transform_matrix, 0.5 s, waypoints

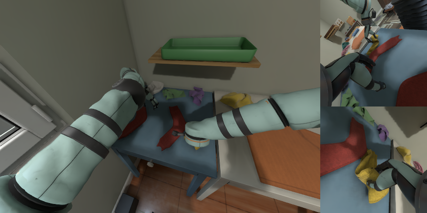R 518 -18 765, -7 2 -100, 97 -24 -8, 10, tips 13 31 104, 18 52 105, 4 54 104. L 623 245 842, 0 -1 -100, 13 99 -1, 53, tips 13 -7 105, 18 -72 105, 3 -72 105. Base. Head 17 29. Camera 218 28 1260, 68 26 -68, 29 -96 -8
right matrix: 0.239 0.968 -0.074 0.518 0.971 -0.238 0.019 -0.018 0.001 -0.077 -0.997 0.765; gripper: 0.010; thumb: 0.013 0.031 0.104; index: 0.018 0.052 0.105; middle: 0.004 0.054 0.104
left matrix: -0.992 0.125 -0.001 0.623 0.125 0.992 -0.007 0.245 0.000 -0.007 -1.000 0.842; gripper: 0.053; thumb: 0.013 -0.007 0.105; index: 0.018 -0.072 0.105; middle: 0.003 -0.072 0.105
base: 0.000 0.000 0.000
head: 0.300 0.500

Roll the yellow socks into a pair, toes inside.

right matrix: 0.168 0.969 -0.181 0.491 0.986 -0.166 0.029 -0.002 -0.002 -0.183 -0.983 0.769; gripper: 0.025; thumb: 0.013 0.020 0.104; index: 0.017 0.058 0.105; middle: 0.003 0.057 0.105
left index: 0.018 -0.071 0.105
